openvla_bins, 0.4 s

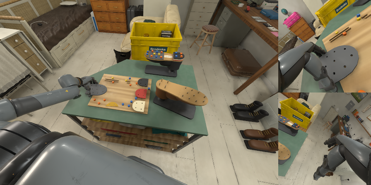R 477 -132 205, 0 61 79, 36 -74 57, 96, tips 17 -13 122, 29 106 123, 6 107 125, -18 107 121. L -341 -36 796, 7 55 83, -13 83 -53, 96, tips 19 25 116, 28 -93 127, 6 -92 125, -16 -86 123. Base. Head 21 53. Camera 1365, 0 -61 -79

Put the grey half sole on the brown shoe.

128 128 128 128 128 128 255 128 128 128 128 128 128 128 128 128 128 128 128 147 109 96 128 129 128 227 128 128 128 128 128 128 128 128 128 128 128 128 128 128 128 128 128
